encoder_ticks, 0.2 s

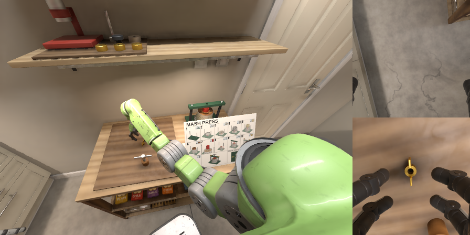R joints -15 24 50 35 129 135 -92, 614 -53 938, 4 -1 -100, -54 -84 -2, 46, tips 19 -31 147, 18 31 147, -18 30 147, -18 -31 146. L joints 50 -4 61 67 135 141 139, 422 541 955, 27 6 -96, -49 -85 -19, 126, tips 18 74 147, 18 -74 147, -18 -74 147, -18 74 147. Torso joints 708. Base. Head -28 44. Camera 107 -36 1559, 63 -34 -70, -47 -88 0
1873,2323,2613,2441,3514,3583,996,46,19,-31,147,18,31,147,-18,30,147,-18,-31,146,2619,2000,2737,2806,3587,3655,3625,126,18,74,147,18,-74,147,-18,-74,147,-18,74,147,708,0,0,2048,1728,2549

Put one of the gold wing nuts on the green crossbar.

1872,2354,2576,2416,3532,3568,984,46,19,-31,147,18,30,146,-18,30,146,-18,-31,147,2620,1998,2739,2807,3586,3657,3624,126,18,74,147,18,-74,147,-18,-74,147,-18,74,147,708,0,0,2048,1730,2549
